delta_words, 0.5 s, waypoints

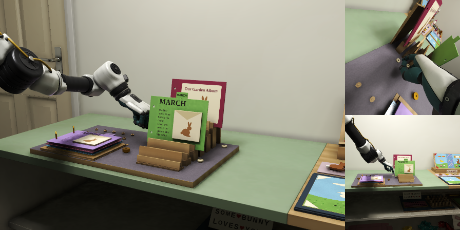R -106 345 1224, -1 100 0, 98 1 -22, 0, tips 33 78 94, 28 110 121, 5 40 64, -10 37 59, -22 37 54. Base. Camera 400, 0 23 97, 100 1 0

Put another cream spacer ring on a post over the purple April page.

R right 5 down 1 near 1 cw 2t499501499i500501500m500499500r500500500l500500500 B500500500
